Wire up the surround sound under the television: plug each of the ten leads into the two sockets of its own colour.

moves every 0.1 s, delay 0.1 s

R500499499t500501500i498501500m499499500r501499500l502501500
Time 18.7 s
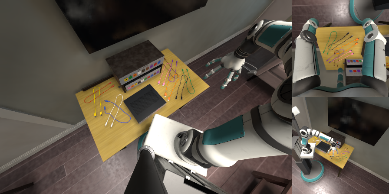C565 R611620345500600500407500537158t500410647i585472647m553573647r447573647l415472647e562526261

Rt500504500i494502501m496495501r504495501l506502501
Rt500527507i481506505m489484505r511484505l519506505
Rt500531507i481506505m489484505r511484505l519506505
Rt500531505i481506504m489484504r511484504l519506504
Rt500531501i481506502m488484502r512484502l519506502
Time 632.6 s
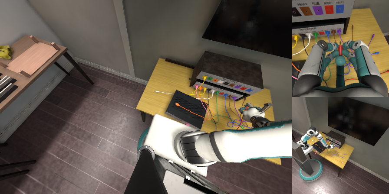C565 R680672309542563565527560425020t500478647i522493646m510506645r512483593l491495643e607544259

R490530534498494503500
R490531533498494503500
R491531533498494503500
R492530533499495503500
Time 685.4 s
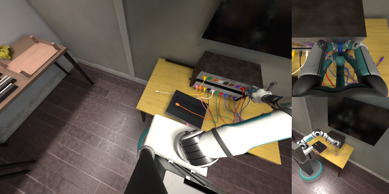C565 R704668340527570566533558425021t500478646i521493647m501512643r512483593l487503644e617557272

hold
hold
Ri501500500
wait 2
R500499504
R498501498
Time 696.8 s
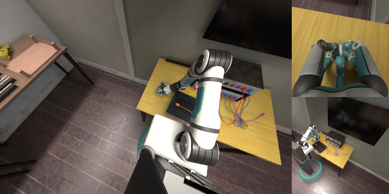C565 R530715366429570512565558549021t500478646i522493647m510508644r512483593l492495642e568576324

hold
hold
R501494506500504500500
R501489513500507500500
R500488515500508500500
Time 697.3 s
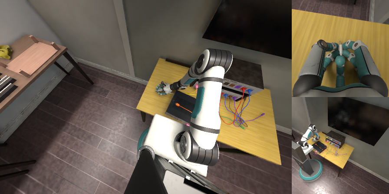C565 R530713369430570516568558545021t500478646i522493647m510508644r512483593l492495642e568574324

R501488516500508500500
R504491519501509500500
R506495522501510500500
R508497524500510500500
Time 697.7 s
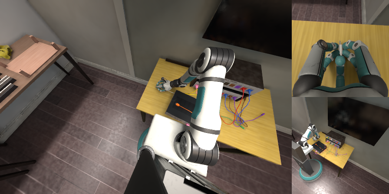C565 R532710378433570525573558536021t500478646i522493647m510508644r512483593l492495642e567572323

R508497524500510500500
R507497524501510500500
R508497523500510500500
R512497525500512500500
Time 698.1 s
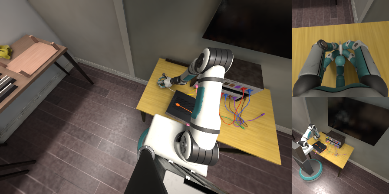C565 R535709390437570535578558524021t500478646i522493647m510508644r512483593l492495642e567574324

R516496527501513500500
R518496527501514500500
R517496525500513500500
R511497515500508500500
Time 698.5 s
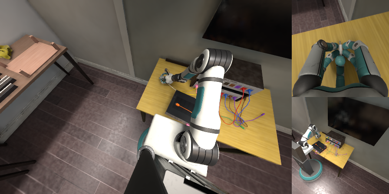C565 R542708402445570546581558508021t500478646i522493647m510508644r512483593l492495642e568575324

hold
hold
R500498499
hold
hold
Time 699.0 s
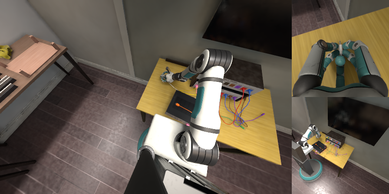C565 R543707403446570548581558506021t500478646i522493647m510508644r512483593l492495642e568575324

hold
R502485497500501500500
R504471494499502501500
R509464487498504501500
R513465480497506502500
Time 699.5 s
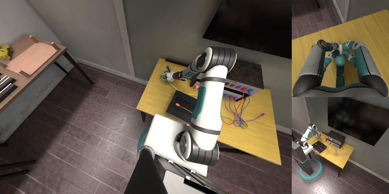C565 R544700402447570548581559504021t500478646i522493647m510508644r512483593l492495642e568566319

R516465475497507502500
R517467473497507502500
R517469472497507502500
R518470472497506502500
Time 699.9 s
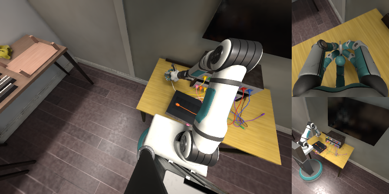C565 R551685391451570551579561493021t500478646i522493647m510508644r512483593l492495642e570552307

R518471471498506502500
R518473471498506502500
R519476471498507502500
R521478472499506501500
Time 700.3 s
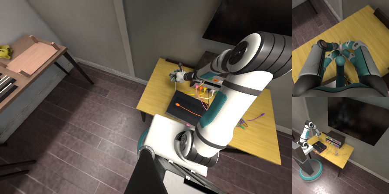C565 R559673379454571553576563483021t500478646i522493647m510508644r512483593l492495642e571541294

R523481472500506501500
R523483472499506501500
R524485473499506500500
R524486474500505500500
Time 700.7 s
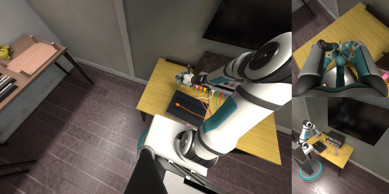C565 R569665368458571557573563475021t500478646i522493647m510508644r512483593l492495642e572534282

R524488474500505500500
R524489474500506500500
R524490475500506500500
R524490475500505500500
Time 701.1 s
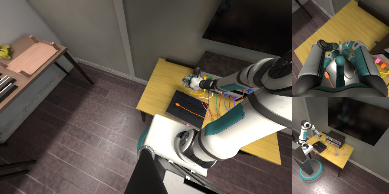C565 R580660357463570561571564469021t500478646i522493647m510508644r512483593l492495642e572530272

R524491476500505499500
R524491476500506499500
R524492476500506499500
R524492477500506499500
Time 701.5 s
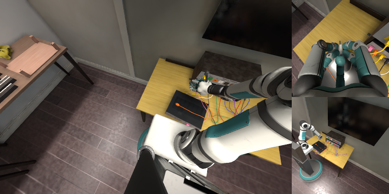C565 R590657347469570564568563463021t500478646i522493647m510508644r512483593l492495642e571528264

R524493477500506499500
R523493479501506499500
R514496487500504499500
hold
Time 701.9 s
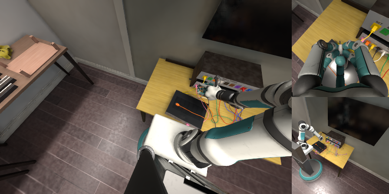C565 R600654338476570567566563458021t500478646i522493647m510508644r512483593l492495642e569527259

hold
R500499500500500500500
R502498498
R512497490501503499500
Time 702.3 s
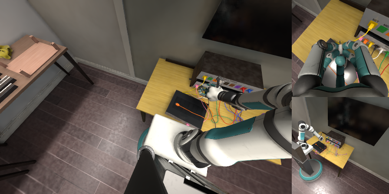C565 R601654337476571567566562457021t500478646i522493647m510508644r512483593l492495642e569527258

R522495483501507499500
R527494482501508499500
R529496485501509498500
R531499491501511497500
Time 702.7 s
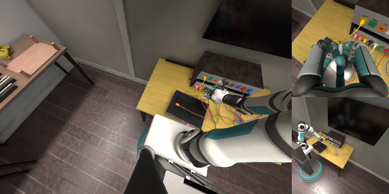C565 R611652332484570570562562452021t500478646i522493647m510508644r512483593l492495642e569526256

R532502498500512497500
R531505505500512498500
R530507510501512498500
R528509514501512497500
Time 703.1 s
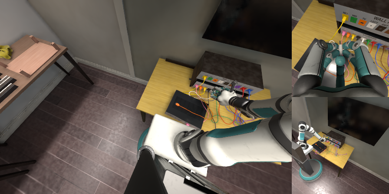C565 R625653332499569572555561443021t500478646i522493647m510508644r512483593l492495642e574528258

R527509516500512497500
R526509517499511498500
R525510518500511498500
R524511518500511499500
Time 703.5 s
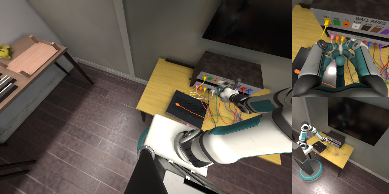C565 R637658339513570571546559434021t500478646i522493647m510508644r512483593l492495642e581531264

R524511518500511499500
R522512519500510499500
R519515519500508499500
R514515516500505500500
